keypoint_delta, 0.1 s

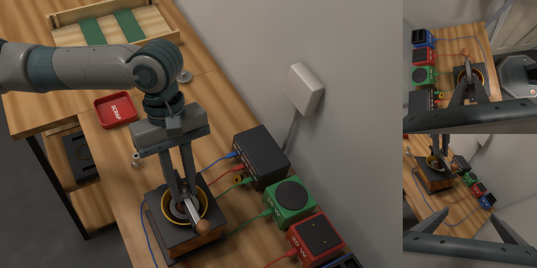R 41 667 104, 55 63 55, 84 -42 -36, 128. L -19 664 355, 16 92 -35, -91 0 -42, 23. Camera 831, 2 80 59, 100 -2 0

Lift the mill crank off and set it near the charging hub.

R500500500500500500500500500 L499500501522499507480499488
